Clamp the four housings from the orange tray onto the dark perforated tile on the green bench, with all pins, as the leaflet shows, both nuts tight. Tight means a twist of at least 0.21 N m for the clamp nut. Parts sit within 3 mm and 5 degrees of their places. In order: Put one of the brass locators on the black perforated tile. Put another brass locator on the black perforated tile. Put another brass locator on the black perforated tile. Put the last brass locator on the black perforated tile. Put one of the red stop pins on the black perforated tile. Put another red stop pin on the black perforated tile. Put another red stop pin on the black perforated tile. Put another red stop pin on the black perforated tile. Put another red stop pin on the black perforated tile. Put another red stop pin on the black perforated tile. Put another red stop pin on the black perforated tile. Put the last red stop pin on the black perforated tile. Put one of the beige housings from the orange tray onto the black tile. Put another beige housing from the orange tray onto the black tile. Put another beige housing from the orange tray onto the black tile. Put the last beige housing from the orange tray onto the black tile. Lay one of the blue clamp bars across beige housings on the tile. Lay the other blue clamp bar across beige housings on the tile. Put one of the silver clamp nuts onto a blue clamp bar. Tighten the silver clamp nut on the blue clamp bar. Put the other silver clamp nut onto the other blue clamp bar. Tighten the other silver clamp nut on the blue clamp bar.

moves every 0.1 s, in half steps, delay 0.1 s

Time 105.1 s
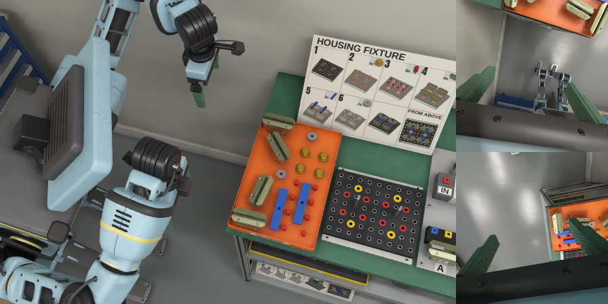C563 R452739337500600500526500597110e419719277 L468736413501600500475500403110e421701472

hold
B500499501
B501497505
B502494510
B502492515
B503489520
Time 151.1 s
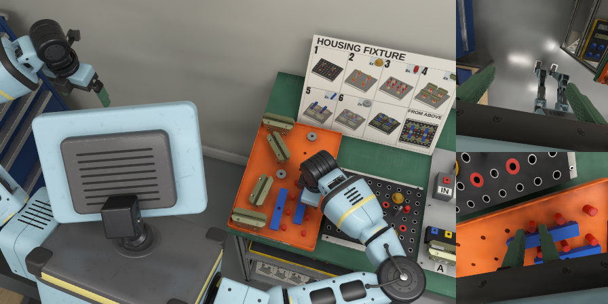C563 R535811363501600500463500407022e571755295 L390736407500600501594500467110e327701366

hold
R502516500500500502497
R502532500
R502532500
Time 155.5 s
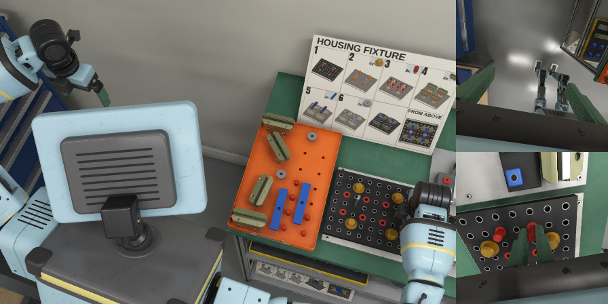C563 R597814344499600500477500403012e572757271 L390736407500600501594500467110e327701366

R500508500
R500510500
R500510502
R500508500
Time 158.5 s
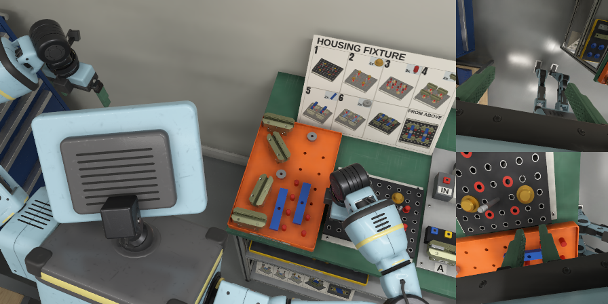C563 R544802350500600500476500403022e572754280 L390736407500600501594500467110e327701366

R434538507
R459538505
R482532502
R496522501
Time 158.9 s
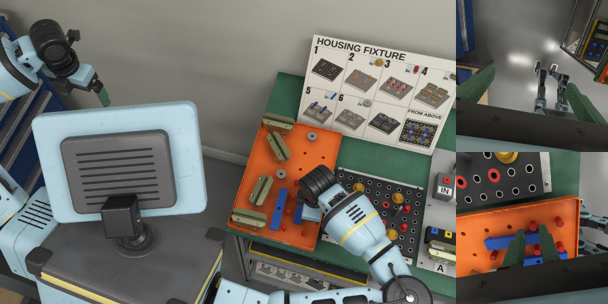C563 R532809352500600500476500403022e572755286 L390736407500600501594500467110e327701366

R500510500
hold
R500500500
hold
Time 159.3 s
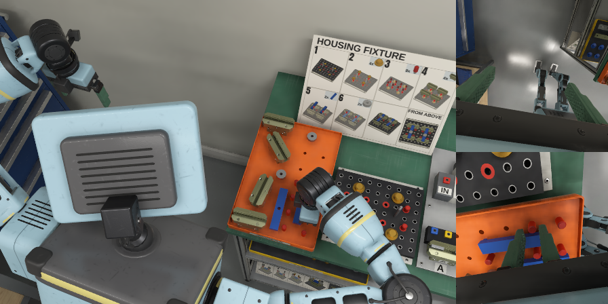C563 R532811352500600500476500403022e572756286 L390736407500600501594500467110e327701366

R500508500500502500497
R500524500
R500532500
R500526500
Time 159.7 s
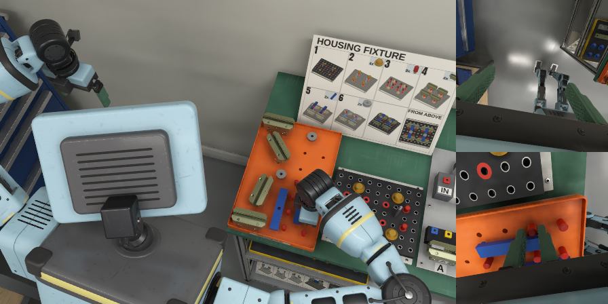C563 R532816352500600500475500403019e572757286 L390736407500600501594500467110e327701366

R500514500
hold
R498502498
R500500498500500500481
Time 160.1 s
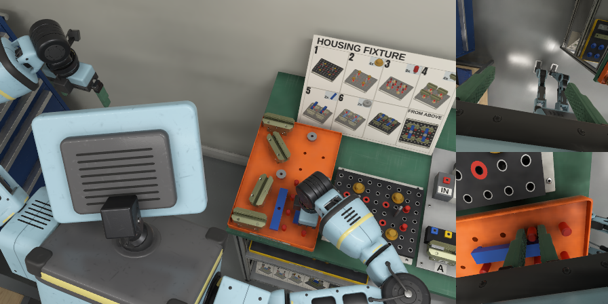C563 R531818352500600500475500403019e572758286 L390736407500600501594500467110e327701366

R500500500
hold
hold
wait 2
R500488500
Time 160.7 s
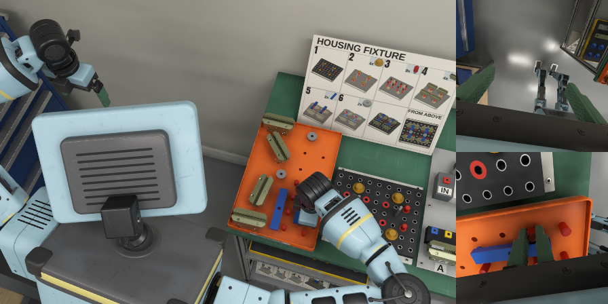C563 R532818352500600500475500403012e572758286 L390736407500600501594500467110e327701366

R500474500
R500460500
R502448500
R502426500e500472500
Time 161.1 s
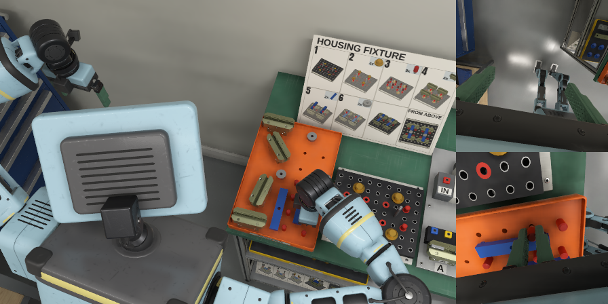C563 R532811352500600500475500403012e572755286 L390736407500600501594500467110e327701366

R508414501
R531422506500498500500
R559442512500496500500
R583468515498494500500
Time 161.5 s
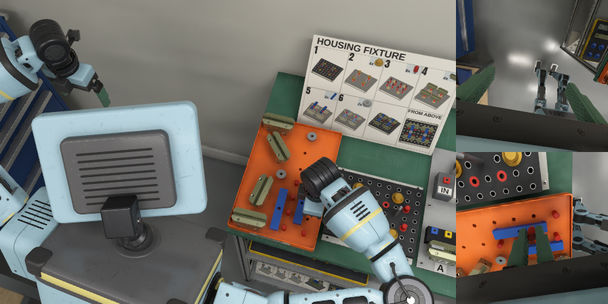C563 R536794353500600500476500403012e572751285 L390736407500600501594500467110e327701366

R599486517500494498500
R608496519500494498500
R614500519500494498500e499500496
R614504521500492498500e499496504
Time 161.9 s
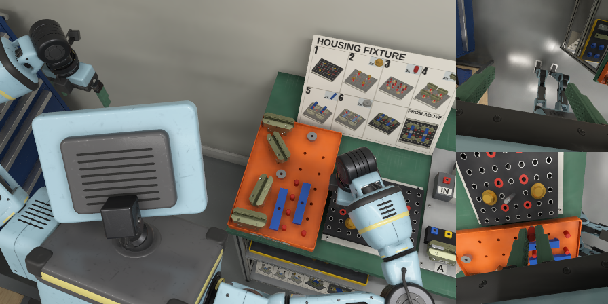C563 R558791356499600500481500402012e572751282 L390736407500600501594500467110e327701366

R614512521500492498500e500500512
R604540520500494498500e500508516
R587566516500496498500
R557578510
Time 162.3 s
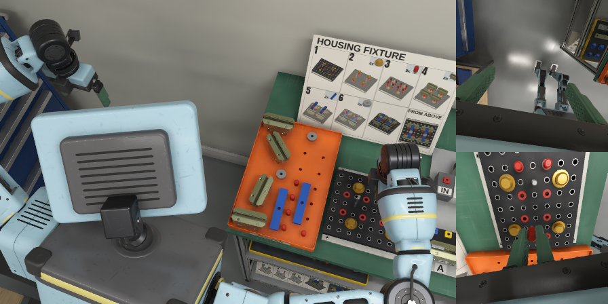C563 R582796360499600500486499401012e572753286 L390736407500600501594500467110e327701366

R529580506500498498500
R510562501
R502538500
R500518500
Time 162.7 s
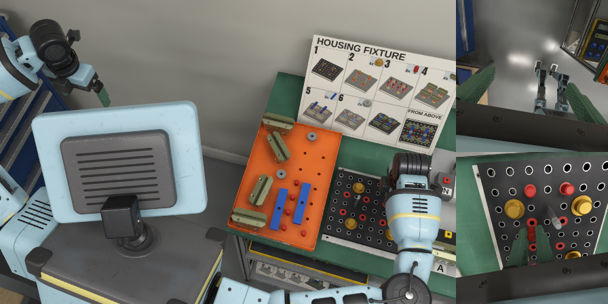C563 R588811361500600499487499401012e572757286 L390736407500600501594500467110e327701366

hold
hold
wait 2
R500502500502500500500
R500504500502500502500
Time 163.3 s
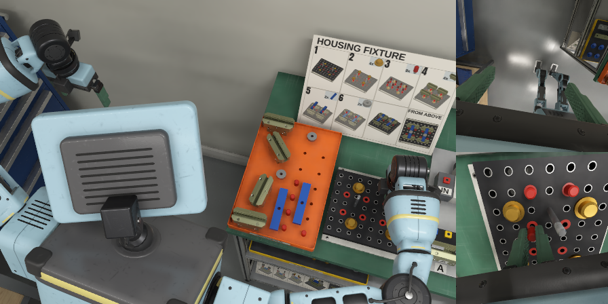C563 R588812361500600500487500401012e572757286 L390736407500600501594500467110e327701366

R500508500
R500508500
R500510500
R500510500
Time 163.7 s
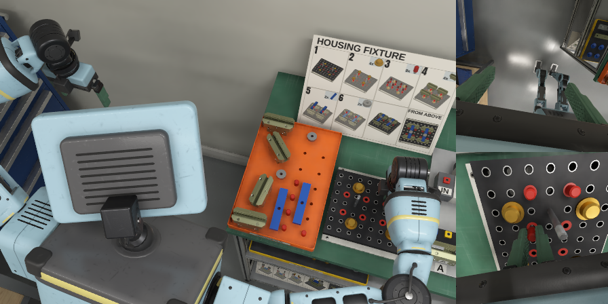C563 R588814361499600500487500401012e572757286 L390736407500600501594500467110e327701366

R500512500
R500510500
R500508500
R500506500
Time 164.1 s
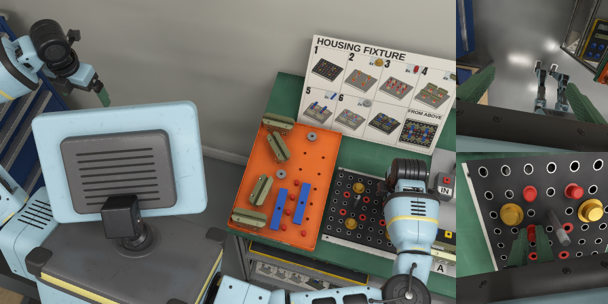C563 R588816361499600500487500401012e572758286 L390736407500600501594500467110e327701366

hold
hold
R500502500500500500514
R500502500500500500510
hold
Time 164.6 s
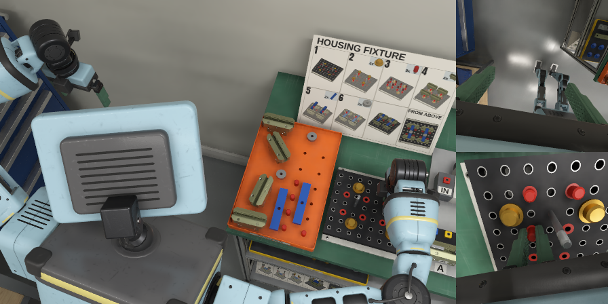C563 R588817361499600500487500401023e572758286 L390736407500600501594500467110e327701366

hold
R500492500
R500476500
R500450500
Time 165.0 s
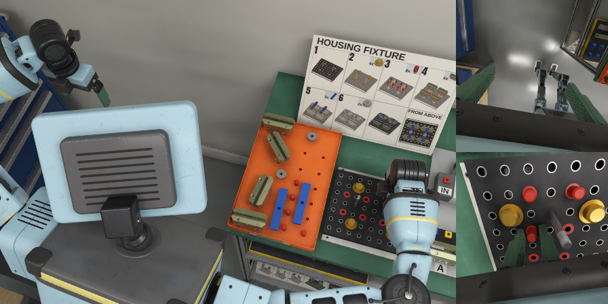C563 R588815361499600500487500401022e572758286 L390736407500600501594500467110e327701366

R500426500e500474500
R494414499
R482416496500502500500
R463438487498506500500
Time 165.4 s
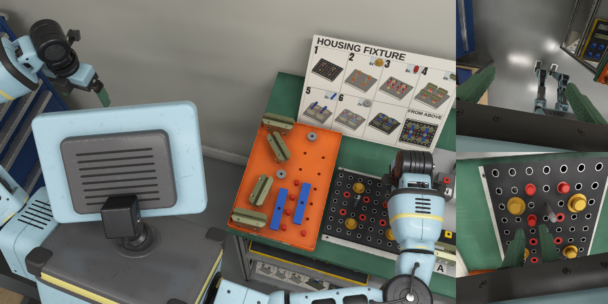C563 R587799361499600501487501401022e572753286 L390736407500600501594500467110e327701366

R440468478498510500500
R421496471500512500500
R408512467500512500500
R398520464500514500503
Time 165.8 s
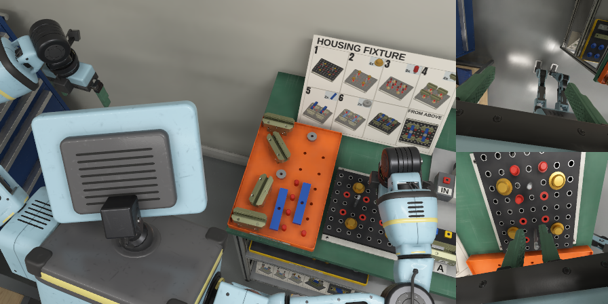C563 R572794356500600501479501402022e572753279 L390736407500600501594500467110e327701366

R396522464500516502500
R394524463500516502500
R394524463500514502500
R400524464500514502500e500498500
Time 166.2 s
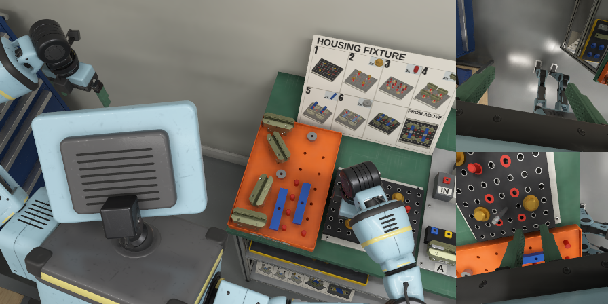C563 R550799348501600501468501405025e572755275 L390736407500600501594500467110e327701366

R408522467498512502500e503496506
R423528473500510502500e500500512
R442542480500508502500e501506510
R465546487500506502500
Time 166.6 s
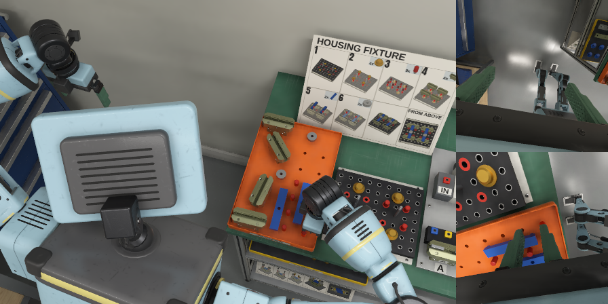C563 R531804341501600501460501408025e572755277 L390736407500600501594500467110e327701366

R485538494
R494524499
hold
R500502500
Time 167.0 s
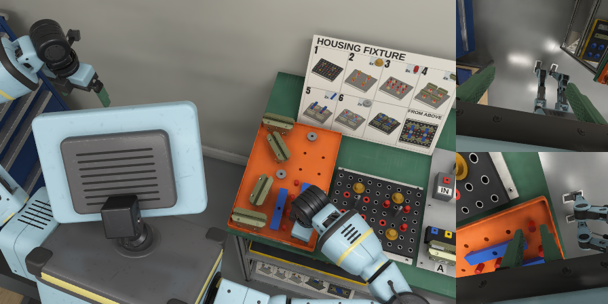C563 R528811340500600500458500409025e572756277 L390736407500600501594500467110e327701366

hold
hold
R500516500500500500497
R500532500
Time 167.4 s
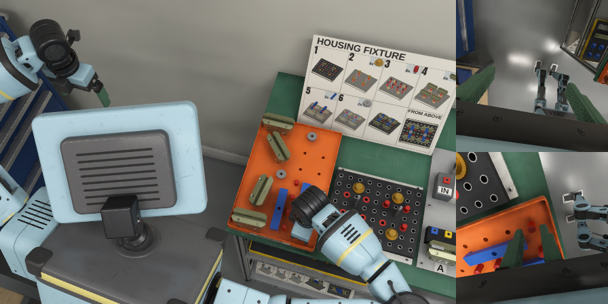C563 R528813340500600500458500409022e572756277 L390736407500600501594500467110e327701366

R500530500
R500520500
hold
R500502500
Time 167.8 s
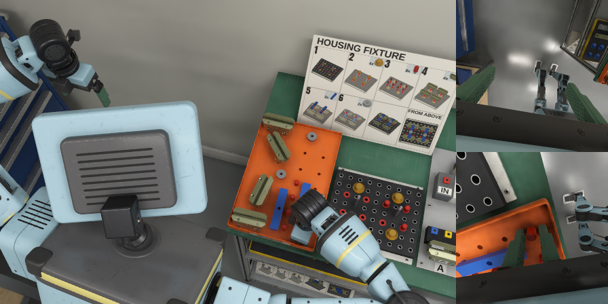C563 R528818340500600500458500409022e572758277 L390736407500600501594500467110e327701366

hold
R500500500500500500478
hold
hold
hold
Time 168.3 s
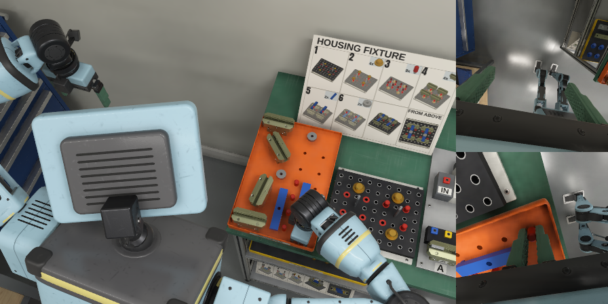C563 R528818340500600500458500409013e572758277 L390736407500600501594500467110e327701366

hold
hold
R500488500
R500474500
R500462500
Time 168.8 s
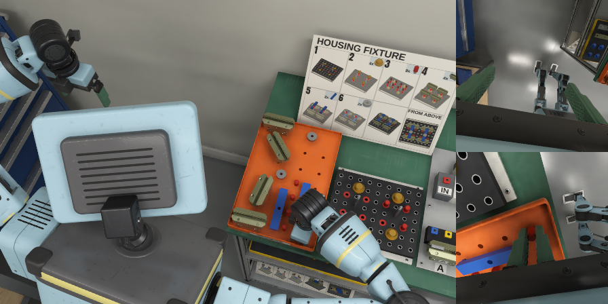C563 R528815340500600500458500409012e572757277 L390736407500600501594500467110e327701366

R504454501
R516458502
R536468505
R561482510
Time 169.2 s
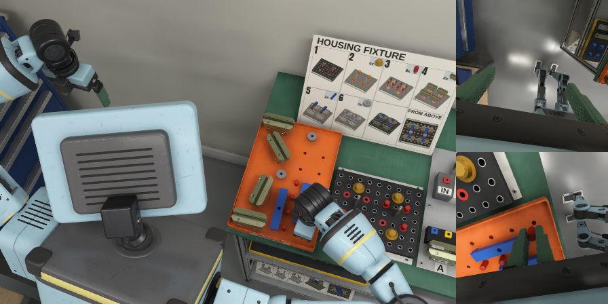C563 R532806341500600500458500409012e572755275 L390736407500600501594500467110e327701366

R587494514500498500500
R605498514
R615498516
R615498516500498498500
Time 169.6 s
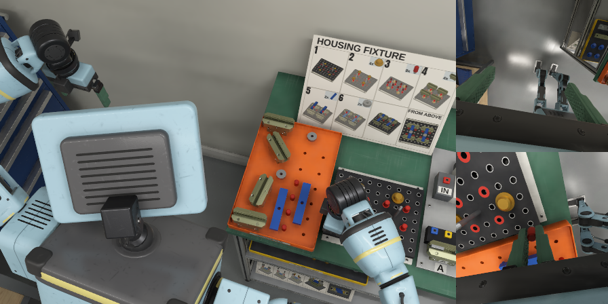C563 R554805344499600500459500409012e571756269 L390736407500600501594500467110e327701366

R615498516
R607498516e503496508
R591502514e504492515
R571516512
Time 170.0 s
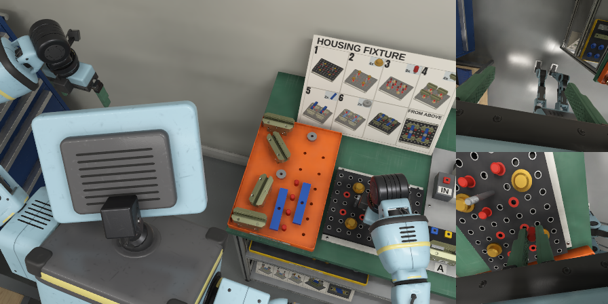C563 R577805347499600500460500408012e572756270 L390736407500600501594500467110e327701366

R552532507500498498500
R528538504
R508532503
hold
